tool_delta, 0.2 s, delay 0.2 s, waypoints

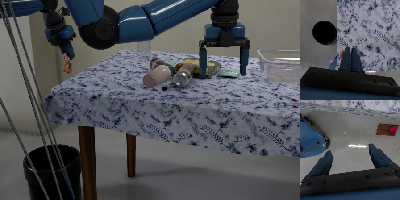R 197 238 878, 7 99 7, 100 -7 -3, 94. L -296 285 1250, 20 89 41, 90 0 -43, 5. Camera 1145, 0 34 94, 100 -1 0

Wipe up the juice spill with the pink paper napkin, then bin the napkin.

R500500500500500499500 L501500500500500500497
